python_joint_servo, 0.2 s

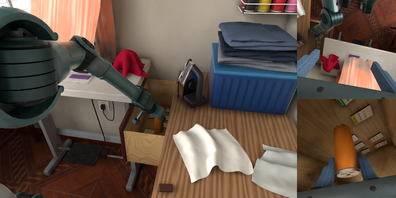R joints 75 -17 133 69 150 20 94, 565 -352 151, 51 -24 -82, 43 90 1, 44. L joints 143 -14 -111 33 -34 115 -129, 412 -62 810, 0 0 -100, 0 100 0, 110. Torso joints 392. Camera -189 -486 784, 80 19 -57, 22 -98 -3
right.servo_j([1.303, -0.303, 2.329, 1.210, 2.612, 0.352, 1.632])
right.gripper.move(0.044)
left.servo_j([2.488, -0.245, -1.936, 0.578, -0.585, 2.012, -2.258])
left.gripper.move(0.110)
torso.move(0.392)

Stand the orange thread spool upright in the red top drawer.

right.servo_j([1.167, -0.280, 2.245, 1.058, 2.635, 0.313, 1.710])
right.gripper.move(0.034)
left.servo_j([2.489, -0.242, -1.936, 0.586, -0.584, 2.009, -2.256])
